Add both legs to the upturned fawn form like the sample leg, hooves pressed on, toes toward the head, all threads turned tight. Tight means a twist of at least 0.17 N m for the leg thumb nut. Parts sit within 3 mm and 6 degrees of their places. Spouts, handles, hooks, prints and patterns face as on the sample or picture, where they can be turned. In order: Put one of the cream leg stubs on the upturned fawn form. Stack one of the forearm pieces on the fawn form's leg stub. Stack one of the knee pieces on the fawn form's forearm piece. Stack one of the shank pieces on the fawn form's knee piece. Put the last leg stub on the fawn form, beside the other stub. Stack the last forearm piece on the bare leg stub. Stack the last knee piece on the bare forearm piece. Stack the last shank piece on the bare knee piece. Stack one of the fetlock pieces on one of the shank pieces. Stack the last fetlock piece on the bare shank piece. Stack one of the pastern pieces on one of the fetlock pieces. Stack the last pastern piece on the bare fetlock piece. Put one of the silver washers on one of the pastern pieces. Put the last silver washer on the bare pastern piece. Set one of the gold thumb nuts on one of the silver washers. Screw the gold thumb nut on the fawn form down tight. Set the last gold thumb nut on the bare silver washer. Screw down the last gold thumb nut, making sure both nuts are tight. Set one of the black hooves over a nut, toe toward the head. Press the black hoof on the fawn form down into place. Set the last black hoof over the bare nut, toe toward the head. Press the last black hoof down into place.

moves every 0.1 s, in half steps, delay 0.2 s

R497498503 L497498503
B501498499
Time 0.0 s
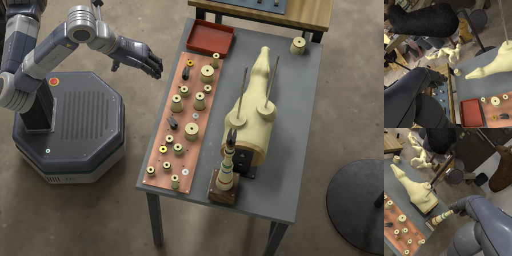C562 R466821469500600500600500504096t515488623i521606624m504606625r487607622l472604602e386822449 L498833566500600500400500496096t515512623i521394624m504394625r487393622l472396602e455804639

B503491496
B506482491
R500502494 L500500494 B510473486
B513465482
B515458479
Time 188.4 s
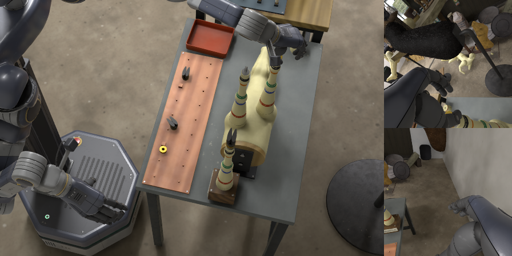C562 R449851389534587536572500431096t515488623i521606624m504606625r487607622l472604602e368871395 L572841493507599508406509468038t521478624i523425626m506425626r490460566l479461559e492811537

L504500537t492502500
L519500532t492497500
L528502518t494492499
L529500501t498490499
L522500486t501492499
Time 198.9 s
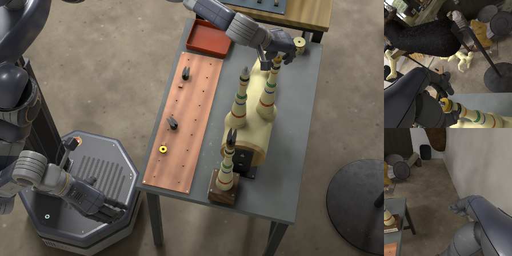C562 R449851389534587536572501431096t515488623i521606624m504606625r487607622l472604602e368871394 L568843489506599509406509468028t515475624i523432626m506431626r490460567l479461559e492814537

L485498558e498508556
L484500528
L493502489
L498502476
hold
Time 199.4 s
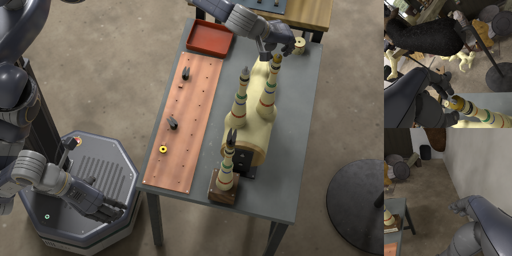C562 R449851390534587536572500431096t515488623i521606624m504606625r487607622l472604602e368871393 L566842496506599508406509468029t515475624i523432626m506432626r490460567l479461559e491814543

hold
hold
hold
hold
Lt500495500i500505500m500506500
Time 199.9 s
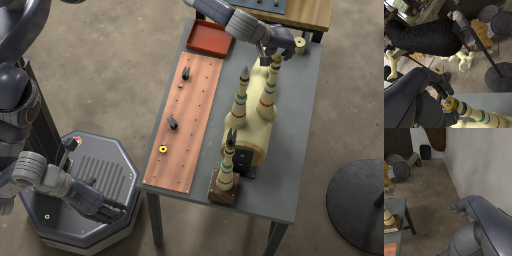C562 R449851389534587536572500431096t515488623i521606624m504606625r487607622l472604602e368871394 L566842494506599509406509468028t515475624i523432626m506432626r490460567l479461559e491814542

hold
Lt500495500i500506500m500506500
Lt500501500i500506500m500501500
Lt501494498i500503499m500504498r500500499
Lt502480494i499508497m500510496r500500497l500499498
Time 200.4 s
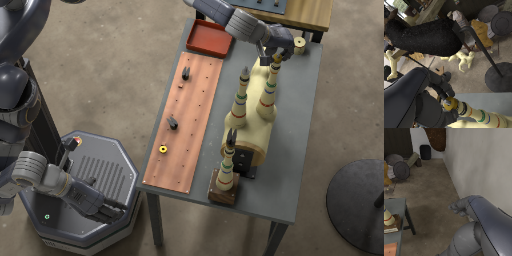C562 R449851389534587536572500431096t515488623i521606624m504606625r487607622l472604602e368871394 L567842494507599508406509468021t515473625i524438626m506436626r490460566l479461559e491814542

Lt503473491i498511495m500512494l501500497
Lt502475492r500500497l501499497
Lt502475491i498511496m499512495r500500497l501499498
Lm499513495r500500497l501500498
Lt503474491i498512496r500500497l500500498
Lr500500497l500500498
Lt503473490i498513496m500513494l500500498
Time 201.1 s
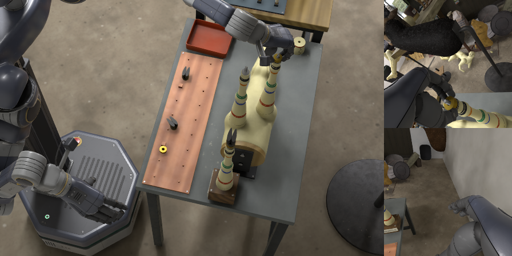C562 R449851389534587536572500431096t515488623i521606624m504606625r487607622l472604602e368871394 L566843494506599508406509468018t515470624i524438625m505438625r490460561l479460555e491814542

Lr500499497l500499498
L499498502500504500500t503472489i497513495m500514494l500499498
L499498502501528503500t503471489i497514495
L499498502503552503500t503469487m500515493r499499499l500499499
L497498503503564505500t504467486i498515494m500516492
L497498503503566505500r499499499e493510544
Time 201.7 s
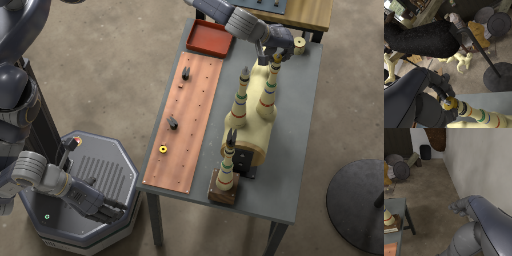C562 R449851389534587536572500431096t515488623i521606624m504606625r487607622l472604602e368871393 L566843494506599509402508482017t515471624i524439625m506438625r490459557l479459552e491816547

L499498502503566505500i497516494r500498499
L497498501504566506500i496515494
L497498501505564504500
L497498501503560503500
L497498503501538503500
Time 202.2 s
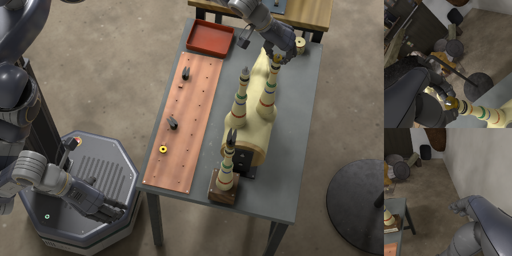C562 R449851390534587536572500431096t515488623i521606624m504606625r487607622l472604602e368871394 L566843494506599508407503537017t515471624i525439625m507438625r490457556l478458551e490818555

hold
L497498501502502501500
hold
Lt501466485m499515493
L497498503500504500500
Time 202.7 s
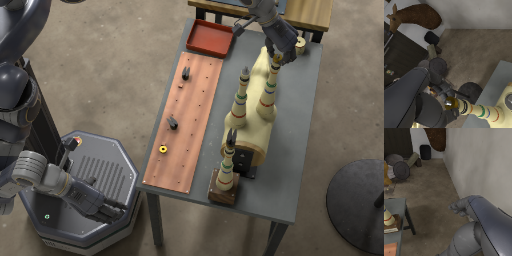C562 R449851389534587536572500431096t515488623i521606624m504606625r487607622l472604602e368871394 L567843494507599508422500562018t517471624i523439625m507438625r490457556l478458551e489819555

L497498503501528503500
L497498503504552506500t499473490i498512496m499511495l500500499
L497498503504564506500t499474490i499511496
L497498503503562503500t499473489i498512496m499512495
L497498503501538503500t499471489i498513496
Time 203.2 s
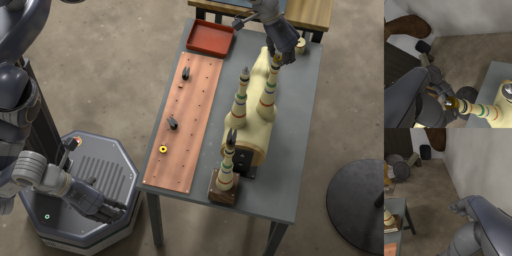C562 R449851389534587536572500431096t515488623i521606624m504606625r487607622l472604602e368871394 L566843494506599508441497580018t517471624i523438625m507438625r490457556l478458551e490818551

Lt499471488
Lt499470488i498514495m499513494
L497498501503500499500
Lt501476491i498511496m500511496
Lt500492498i499503499m501503499
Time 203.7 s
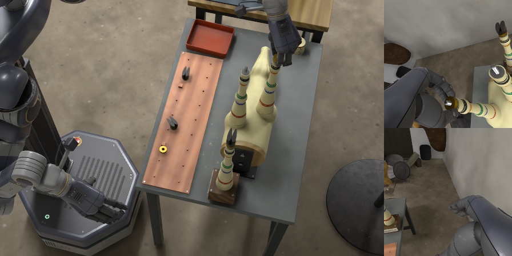C562 R449851389534587536572500431096t515488623i521606624m504606625r487607622l472604602e368871394 L566843494506600507461496592017t515470624i525439625m506438625r490457556l478458550e491816548

Lt501501500i499499500m501499500
Lt500502500i499497500m500498500
L497498503t500502500i500496500m500497500
Lt500503500i500496500m500496500
Li500496500m500495500r500502503l501502502
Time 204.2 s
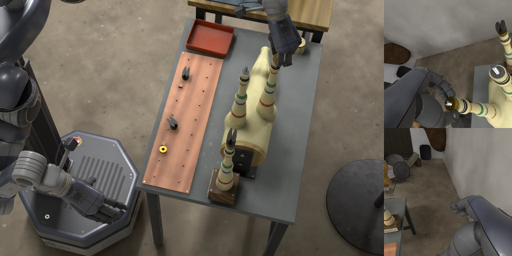C562 R449851389534587536572500431096t515488623i521606624m504606625r487607622l472604602e368871394 L566842494507599508461495592022t515473625i524437625m506437625r490457556l478458550e491816547

Lt500501500m500497500r500503504l501502505
L497498501500494500500r500502507e499496504
L497498503499462497500t500499500i499500500l500501506e496508530
L497500503496428494500r500501503
L495502503494412494500r500500502l500500504e492532529
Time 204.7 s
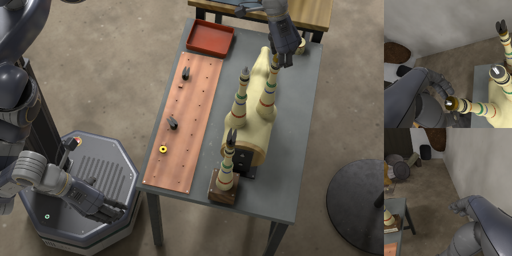C562 R449851389534587536572500431096t515488623i521606624m504606625r487607622l472604602e368871394 L567842494506599509456495589029t515475625i524432625m506432625r490460561l479460555e491816551

L497498501492406491500r500500502
L498498499492402491500r500500502
L498498499492400491500r500500502
L498498499494400492500
L499498497494404492500
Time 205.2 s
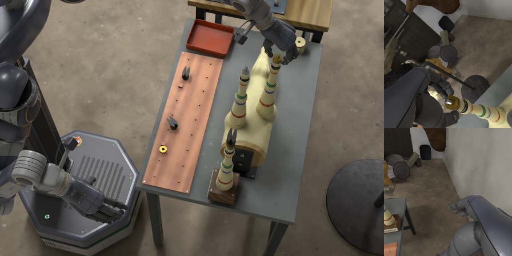C562 R449851390534587536572500431096t515488623i521606624m504606625r487607622l472604602e368871393 L566843494506599508403504525028t515475625i523432625m506432625r490460565l478461560e490820552

L504498482496434494500
L509498467e503478434
L510496489e501482473
L507496528500500500500
L492500554
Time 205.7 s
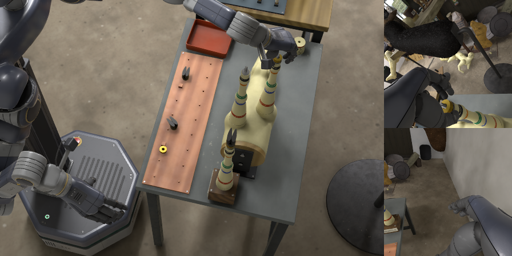C562 R449851389534587536572500431096t515488623i521606624m504606625r487607622l472604602e368871394 L568842489507599508406509468028t515475625i523432625m506432625r490460566l478461560e492815537

L474502557
L471502535t496497499
L477502494
L494502460
L513500443
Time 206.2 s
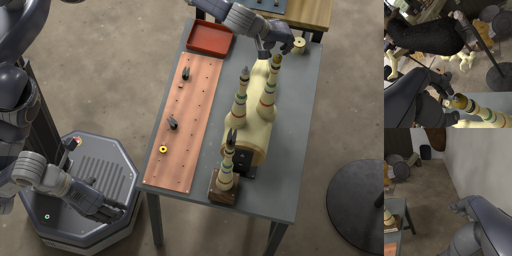C562 R449851390534587536572500431096t515488623i521606624m504606625r487607622l472604602e368871394 L565842498507599508406509468028t515475624i523432625m506432625r490460566l478461560e491818546

L520498458
L523496489
L511494529
L493496557e500502549
L477500556
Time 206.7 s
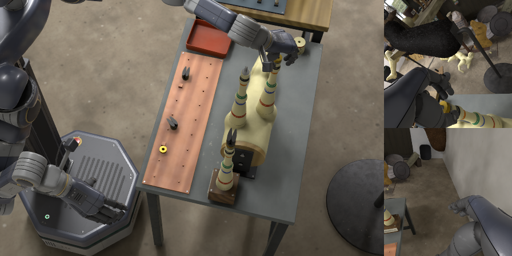C562 R449851389534587536572501431096t515488623i521606624m504606625r487607622l472604602e368871394 L569842490506599509406509468028t515474624i523432625m506431625r490460566l478461560e492816538

L469502540
L478502497
L493502458
L512500447
L522496453
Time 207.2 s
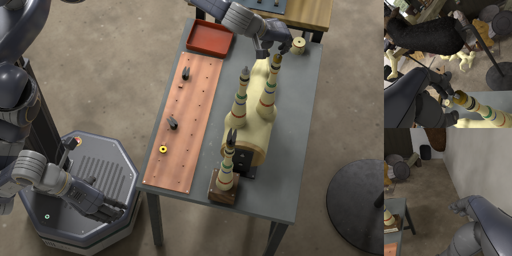C562 R449851390534587536572500431096t515488623i521606624m504606625r487607622l472604602e368871393 L564842498507599508406509468028t515475624i523432625m506432625r490460566l478461560e491817546

L521494488
L511496529
L494498555
L476500557
L473502535e497508539
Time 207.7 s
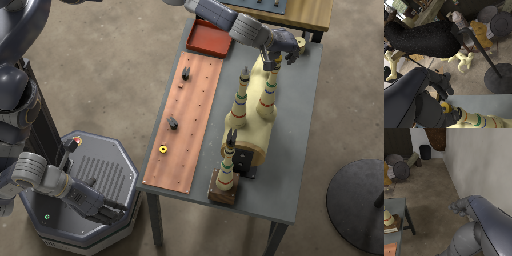C562 R449851389534587536572500431096t515488623i521606624m504606625r487607622l472604602e368871394 L569842492507599508405509469030t516476624i523432625m506431625r490460566l478461560e492816541

L476502496e500498506
L492500461
L510498444
L513496468
L504496512
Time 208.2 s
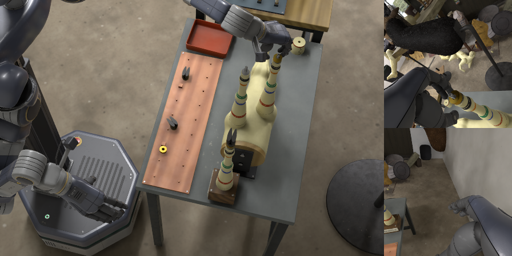C562 R449851390534587536572500431096t515488623i521606624m504606625r487607622l472604602e368871394 L564843496507599508406509468029t515475624i523430626m506432625r490460566l478461560e491817544

L499498527m500503499
L498498518
Lm500501500
Lm500499500
L498500499
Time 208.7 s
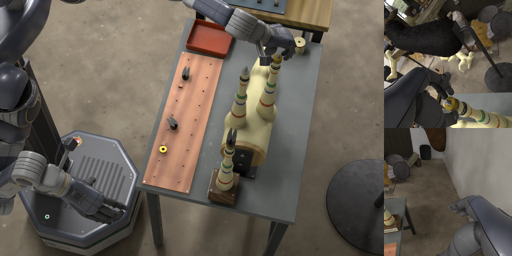C562 R449851390534587536572500431096t515488623i521606624m504606625r487607622l472604602e368871394 L566842494507599508406509468028t515475624i523432625m506432625r490460566l478461560e491816542

hold
Lt500496500i500504500m500504500
hold
Lt500501500i500504500m500504500
Li500504500m500504500
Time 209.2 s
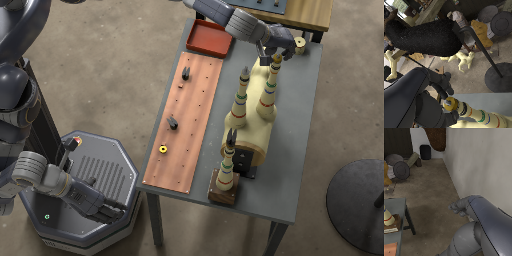C562 R449851389534587536572500431096t515488623i521606624m504606625r487607622l472604602e368871394 L566842494507599508406509468025t515474624i523434625m506433625r490460566l478461560e491816542

Li500504500m500504500
Li500505500m500505500
Lt501490498i500504498m500503498r500500499l501500499
Lt502477494i499509497m499508496r500500497l501500498
Lt504467488i498514494m499513493l501500497
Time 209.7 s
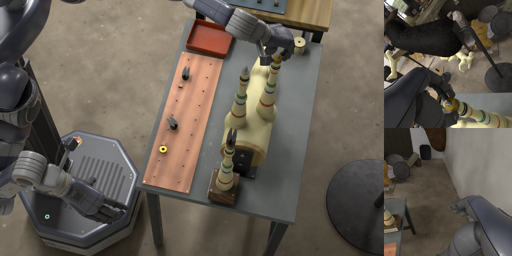C562 R449851389534587536572500431096t515488623i521606624m504606625r487607622l472604602e368871394 L567842494507599508406509468021t515475624i524439625m506438625r490460566l478461560e491816542

Li497515494m499514493r500500497
Lt503469488i497517494m500516493r500500497l500500497
Lt501475491i497514495m500514494r500500497
Lt501478493i498512496m500512495r500500497l500500498
Lt501476492r500500497l501499498
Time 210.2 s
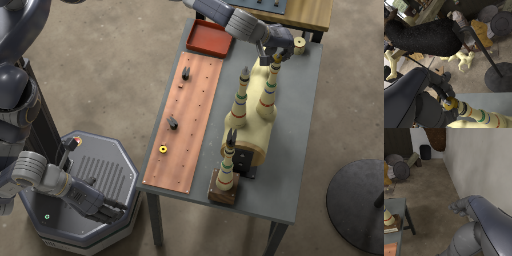C562 R449851389534587536572500431096t515488623i521606624m504606625r487607622l472604602e368871394 L566842494506599508406509468018t516471624i524439625m507438625r490460561l479460555e491816542

Ll501499498
L497498503500510500500t501477492r500499498l500499498
L499498504501536503500t501474490i497513495m499513494r500499498l500500498
L499498504503556505500t502471489i497515494m499515493l500499498
L497498503504564506500t502468487i497516494m499516493r499499499e493510544
L497498503505566504500l500499499
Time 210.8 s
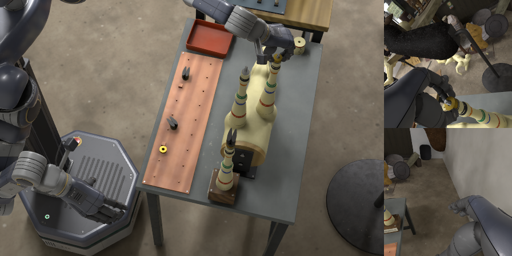C562 R449851389534587536572500431096t515488623i521606624m504606625r487607622l472604602e368871394 L566842494506599508402508480018t516472624i524439625m507438625r490459558l479459552e491818545

L497498501503566505500t500468487m498515493r499499499
L497498501503566505500r500498499
L497498501504566506500
L496498501503556503500e502498501
L494498498501532503500t500469487i498520492m500511494
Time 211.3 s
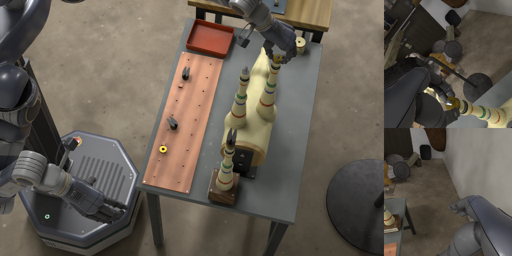C562 R449851390534587536572500431096t515488623i521606624m504606625r487607622l472604602e368871394 L567842494506599508411502545016t516471624i523438626m505441624r490458556l478458551e490821554

hold
L494498498500502500500
hold
L494498500502510501500t499469487i496519493m500510495
L494498498503536503500
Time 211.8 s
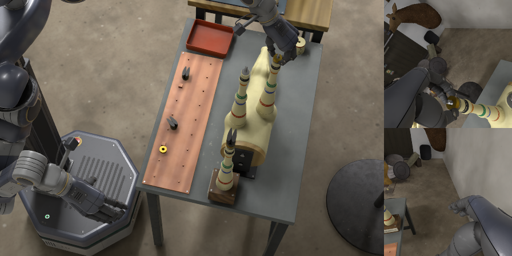C562 R449851390534587536572500431096t515488623i521606624m504606625r487607622l472604602e368871394 L567842494507599508422500562016t517471624i525438626m506442624r490457556l478458551e489821555

L494498498504558506500
L494498500504566506500
L492498499503558503500
L490500499503532503500i495521491m499509495
hold
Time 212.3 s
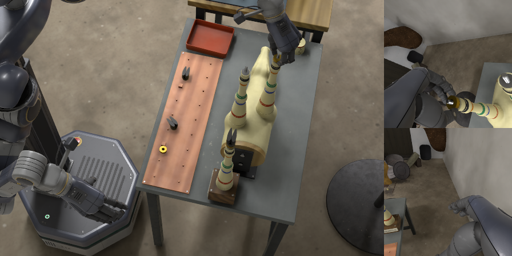C562 R449851389534587536572500431096t515488623i521606624m504606625r487607622l472604602e368871394 L567842494507599508448497585016t517471624i525437626m506442624r490457556l478458551e491818550

hold
L494498500500502500500
Lt497470487m501509496
hold
Lt497481494i499514496m501505498
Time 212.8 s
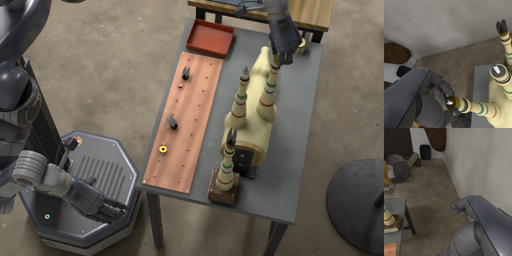C562 R449851389534587536572500431096t515488623i521606624m504606625r487607622l472604602e368871394 L567842494507600507461496592016t517470624i523436626m505443624r490457556l478458551e491816547

L496498501502500501500t499497499i500503499m500501499
Lt500501500i500499500m499499500
Lt500502500i499498500m499498500
Lt499503500i499497500m500496500
L495498503t499505500i499494500m500492500r500501501l500501501
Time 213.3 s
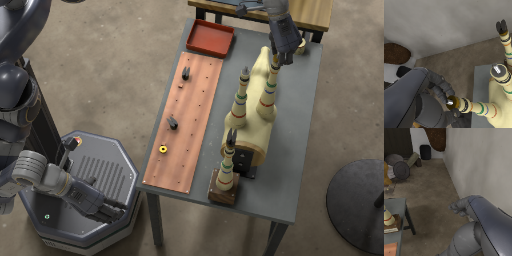C562 R449851389534587536572500431096t515488623i521606624m504606625r487607622l472604602e368871394 L567842494507599508461495592021t518473624i523434626m504441624r490457556l478458551e491816547

L495488503t498511500i500489499m501483500r500501502
L495466503t498508500i501492499m502483500r500502506l501502505
L487448502500498500500m502491500r500501504l500501504
L458444500500492500500m501498501l500501503e496488530
Re501498496 L431458504498484499500r500502503l501502503e490512562
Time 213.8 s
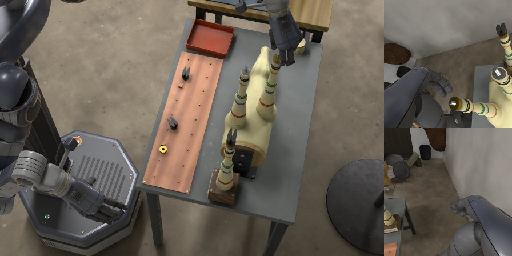C562 R449851389534587536572500431096t515488623i521606624m504606625r487607622l472604602e368871394 L566836494506599508461495592045t516482624i524424625m506422624r490459561l479460555e491813546

L413486507498480499500r500502503l501501503
L403506507497478501500m500501500r500501503
L395516505497478501500r500500502
L391518503497476501500l500500501e475538555
L389518503499476502500r500499501l500500501
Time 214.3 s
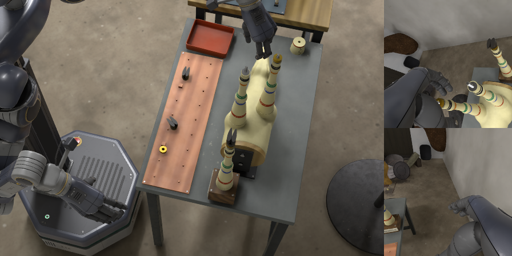C562 R449851390534587536572500431096t515488623i521606624m504606625r487607622l472604602e368871394 L542832495506600507445497583044t515483624i524424625m506424625r490461564l479461558e486822564

L389516503497476501500r500499501
L389516503497474501500
L389518503499474504500e488516517
L392528501499474504500e490512516
L397538499497472501500e494512506
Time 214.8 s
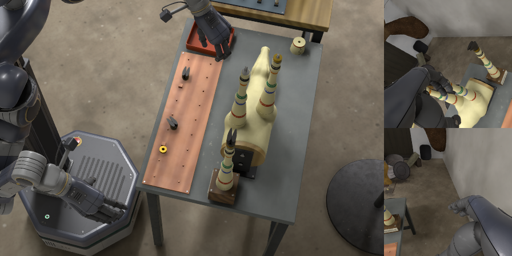C562 R449851389534587536572500431096t515488623i521606624m504606625r487607622l472604602e368871394 L512837495504600506427498568044t515483624i524424625m506424625r490460566l479461559e481829574

L405552495497472501500e496498505
L416566493497472501500e499482508
L431582491497470501500e504488499
L446594486497470501500e510514476
L463600483497474501500e506540464
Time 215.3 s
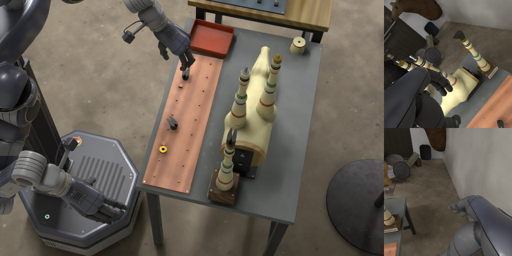C562 R449851389534587536572500431096t515488623i521606624m504606625r487607622l472604602e368871394 L488854493502600505411500546044t515483624i524424625m506424625r490460566l479461559e480828576

L477604482497476501500e501552466
L485606482497476501500e498552470
L489606484498478499500e493552470
L493606483498478499500e489554471
L493608483498478499500e485556470
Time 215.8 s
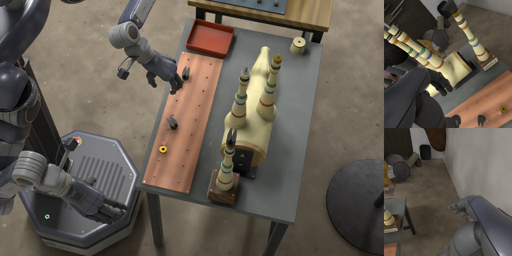C562 R449851389534587536572500431096t515488623i521606624m504606625r487607622l472604602e368871393 L482883488501600503403500524044t515483624i524424625m506424625r490460566l479461559e480841567

L493608483498478499500e482554471
L494606481498478499500e476558471
L493606483498478499500e465566471
L493606483498480499500e463562471
L494606481498482499500e469550468
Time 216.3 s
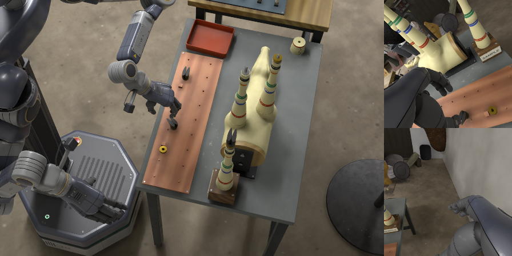C562 R449851389534587536572500431096t515488623i521606624m504606625r487607622l472604602e368871394 L481913483500600502400500503044t515483624i524424625m506424625r490460566l479461559e474858558

L496606482498484499500e469542466
L498600482498488499500e471536467
L497590484498492499500e477530469
L498574487e482524473
L499556489498498499500e484516478
